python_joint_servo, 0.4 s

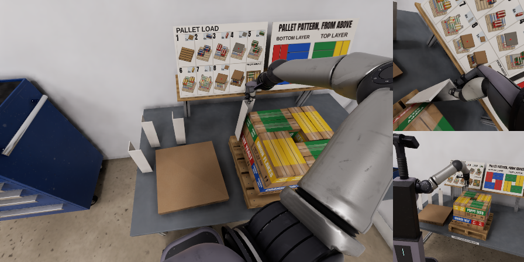R joints 153 51 -8 86 -43 -28 -4, 510 -440 324, -10 2 -100, 99 -13 -10, 0, tips 13 30 104, 17 43 106, 3 42 104, -11 40 102. Torso joints 784. Base. Head -23 53. Camera 119 -32 789, 56 -23 -80, -39 -92 0
arm.servo_j([2.678, 0.882, -0.145, 1.504, -0.750, -0.495, -0.073])
arm.gripper.move(0.000)
arm.move_thumb(0.013, 0.030, 0.104)
arm.move_index(0.017, 0.043, 0.106)
arm.move_middle(0.003, 0.042, 0.104)
arm.move_ring(-0.011, 0.040, 0.102)
torso.move(0.784)
base.move(0.000, 0.000, 0.000)
head.move(-0.401, 0.921)

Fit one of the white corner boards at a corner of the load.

arm.servo_j([2.692, 0.894, -0.177, 1.519, -0.752, -0.493, -0.073])
arm.move_thumb(0.014, 0.042, 0.100)
arm.move_index(0.017, 0.038, 0.104)
arm.move_middle(0.003, 0.041, 0.104)
arm.move_ring(-0.010, 0.039, 0.102)
